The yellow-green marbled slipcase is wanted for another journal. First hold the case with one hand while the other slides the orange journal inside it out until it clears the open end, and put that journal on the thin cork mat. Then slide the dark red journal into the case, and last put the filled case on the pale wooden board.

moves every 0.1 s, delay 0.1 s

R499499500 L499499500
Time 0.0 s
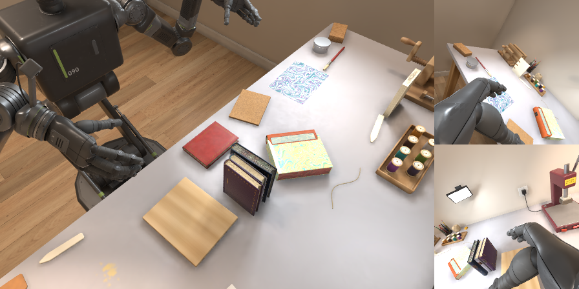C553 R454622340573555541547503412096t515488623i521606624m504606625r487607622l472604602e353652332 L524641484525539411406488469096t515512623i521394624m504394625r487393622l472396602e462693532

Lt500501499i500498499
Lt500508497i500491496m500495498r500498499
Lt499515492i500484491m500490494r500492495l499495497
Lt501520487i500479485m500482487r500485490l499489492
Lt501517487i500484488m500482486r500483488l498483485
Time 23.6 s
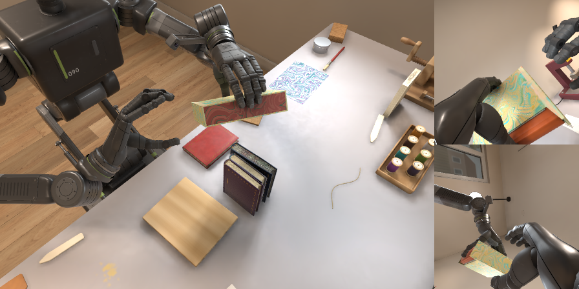C553 R477613347597506523490422562076t515501624i521592626m504592625r488593622l472594607e358636329 L509613354522568430483573566096t516521618i521384617m504387621r487387617l472392599e500654458

R499497501496498497500 L494498498t496469506
L497498500
R499498501499500500500
R499499501 Lr501509503
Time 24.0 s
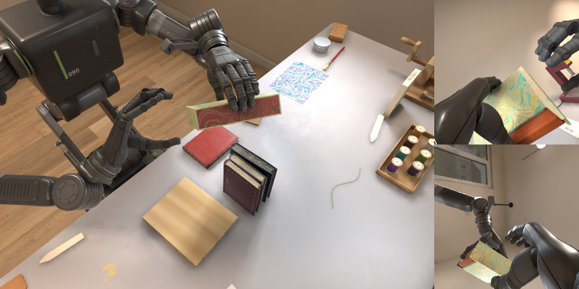C553 R477613347597504525486426566076t515501624i521592626m504592625r488593622l472594607e359634329 L507613353522567429484574565096t515521618i521384618m504387621r487387618l472392599e498656456

hold
hold
Lr500509503
R499498502
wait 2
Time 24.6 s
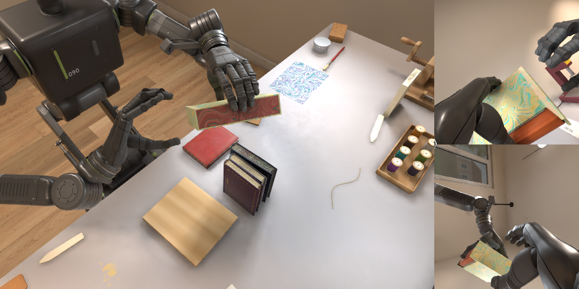C553 R477613347597504524487426566076t515501624i521592626m504592625r488593622l472594607e359634329 L507613353522567429484574565096t515521618i521384618m504387621r487387618l472392599e498656456

R499498502
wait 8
Lm500513502
hold
R501499502t500505500i500497500m500495500r500495500l500496502 Lt497469506
R504499502
R510500504501500499500t500505500i500497500m500495500r500495500l500496501
R518501505501499499500t500505500i500497500m500495500r500495500l500494501
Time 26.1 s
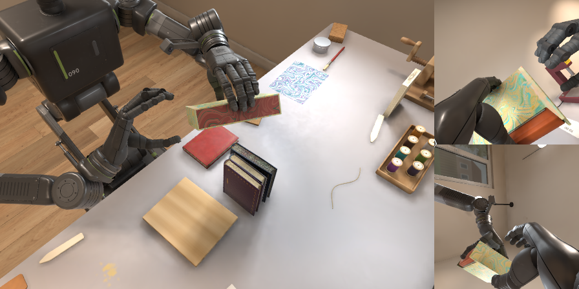C553 R478613347597504524487426566068t515505624i521590626m504588625r488589622l472590609e361634330 L507613353522567429484574565096t516521618i521384618m504387621r487387618l472392599e498656456

R525501507t500505500i500497500m500495500r500495500l500494500 Lr501510503
R529500508t500504500i500497500m500495500r500495500l500495500e532496508
R529500510500500499500t500504500i500497500m500495500r500495500l500496500e531493509
R527500510t500504500i500496500m500495500r500495500l500495500e530494510
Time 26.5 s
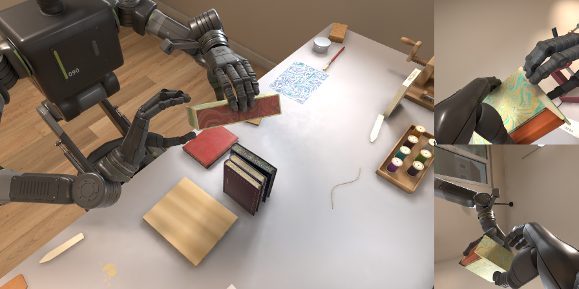C553 R487614349597503525485425565059t515510624i521586626m504583625r488584622l472583609e369634331 L507613353522567429484574565096t516521618i521384618m504387621r488387618l472392599e498656456

R522500509t500504500m500495500r500495500l500495500
R516498506t500504500i500496500m500495500r500495500l500496500
R509499504t500504500i500496500m500495500r500495500l500495500
R504499502t500504500i500496500m500495500r500495500l500495500 Lm501513502
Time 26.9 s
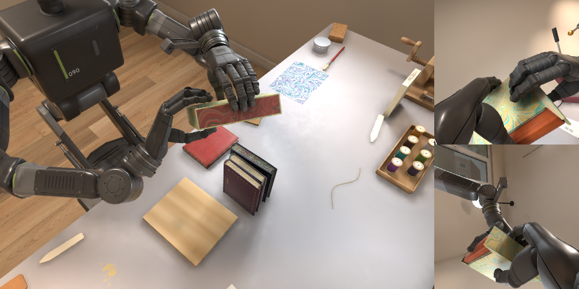C553 R496614351597502525485425565049t515515624i521582626m504577625r488577622l472578609e379633334 L507613353522567429484574565096t516521618i521385618m504387621r488387618l472392599e498656457

Rt500504500i500495500m500495500r500495500l500495500
Rt500504500i500495500m500495500r500495500l500495500
Rt500504500i500494500m500500499r500495500l500495500
Rt500499500i500494500m500501500r500500499l500495500
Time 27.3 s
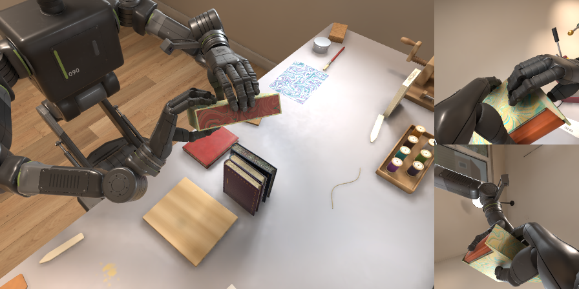C553 R498614352597502525485425565040t515519624i521576626m504572626r488572622l472571609e380633335 L507613353522567429484574565096t515521618i521385618m504387621r488387618l472392599e498656457

Ri500494500r500501500l501500500 Li499519506
Ri500493500
Rt500507499i500496499m500498499l500499500
Rt501523495i500488497m500494498r500497499l500499500
Rt503536489i499481494m500490497r500495499l500498500 Lr500510504
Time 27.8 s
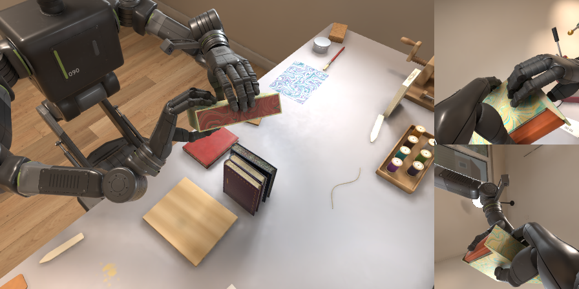C553 R498614352597502525485425565038t515518624i521570626m504572625r488572622l473570609e380633335 L507613353523567429484574565096t515521618i521385618m504387621r488387618l472392599e498656457

Rt504540485i499477492m500489497r500494499l501497499 Lt499480506i500512505m501508502r500506502
Rt504540485i499475492m500488497 L500496500498500500500t499496501i500503501m500502500r500501501
L500495499496500499500t500500499i500499500m500499500r500499499l500499500
Rr501495499 L499495503493499498500t499501499i500499499m500498499r500498499l500498499
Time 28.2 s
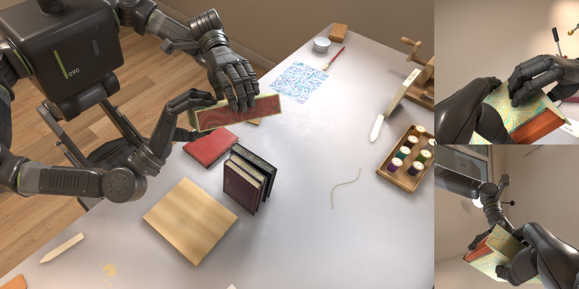C553 R498614351597502525485426565033t515521624i520570626m504570625r487570622l473569609e380633335 L507613353522566428484575564096t516523618i521384618m504387621r488386618l472392599e498656456

Rt503540484i500475491r501495499l500498500 L497496507491499497500t498501499i500497498m500498498r500498498l500498498
R499498504 L496498511489499496500t499502499i500497498m500498498r500498498l500498498
L496499512488499496500t500505496i500495496m500495496r500494496l500494495
L496501513488499496500t501504496i500497498m500495497l500492494
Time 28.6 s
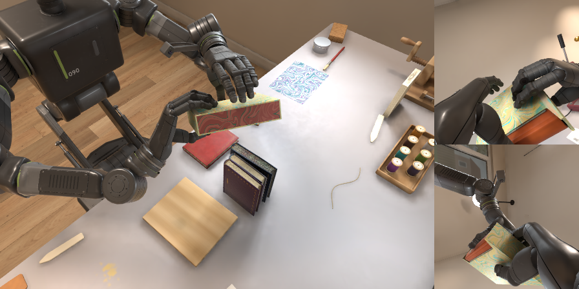C553 R498614351597503525486425565033t518522624i521570626m503569625r488568621l473567609e380633335 L507611355525557422486582555096t515525616i521382616m504385619r488384616l471389597e497661459

L496502512488500497500t495502498i500499500m500496498r500496497
L496502511488500497500t498499499
Rt500540484m501490496l500498500 L496502511489500497500
L496501511489501497500
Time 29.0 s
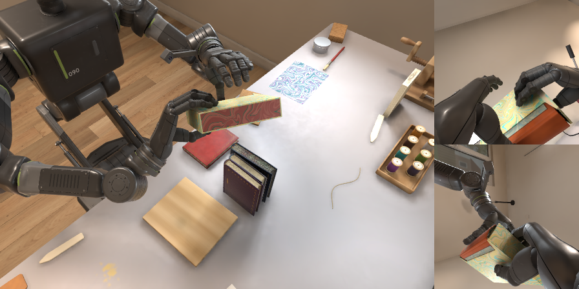C553 R498614352597503525486425565033t518521624i521569626m504569625r488568622l473567609e380633335 L506611359528542413489591540096t514530612i521379615m504379616r487379612l471382591e494671463

L496501510489501497500
L497501510490501497500t500498501
Rt499540484i499476492l501498500 L496501508492501498500
L497500506494501498500t499500500
